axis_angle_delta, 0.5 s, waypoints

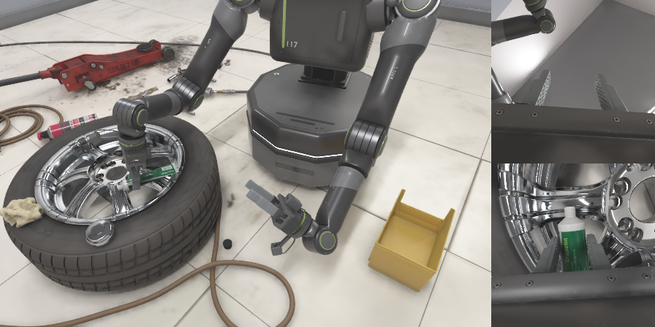R 594 -376 231, 23 -10 -97, -65 -75 -8, 38. L 581 -16 321, 5 -81 58, 77 40 50, 64. Camera 1028 186 868, -66 -32 -68, -40 92 -4

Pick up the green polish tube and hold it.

right position: 0.6 9.0 4.8; rotation: 0.97 -0.03 -0.24 14.0; gripper: 3.1
left position: 0.0 0.0 0.0
